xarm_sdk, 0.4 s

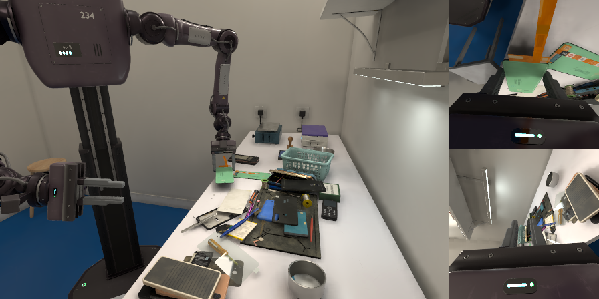R 523 16 976, 37 92 -14, 21 -23 -95, 22. L 162 456 798, 50 -26 -83, 45 89 0, 72. Camera 1027 4 1214, -84 44 -32, 48 88 -3
right.set_servo_cartesian([523.3, 15.8, 975.7, -98.4, -16.1, -19.5])
right.set_gripper_position(170)
left.set_servo_cartesian([161.8, 455.6, 798.1, -179.8, 34.2, 153.3])
left.set_gripper_position(554)

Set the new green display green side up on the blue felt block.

right.set_servo_cartesian([523.3, 15.3, 975.9, -98.4, -16.1, -19.4])
left.set_servo_cartesian([161.4, 455.8, 786.9, -180.2, 34.3, 153.5])
left.set_gripper_position(423)
